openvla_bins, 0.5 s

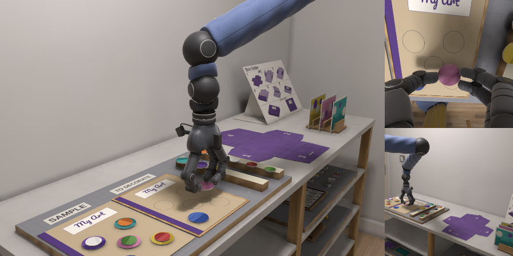R 32 154 1019, 2 95 30, 60 -25 76, 40, tips 0 -32 159, 15 31 161, -15 30 160. Base. Camera 495, 0 -96 -28

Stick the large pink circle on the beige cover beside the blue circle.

109 146 110 128 128 128 42 128 128 128 128 128 128 128 128 128 128 128 128
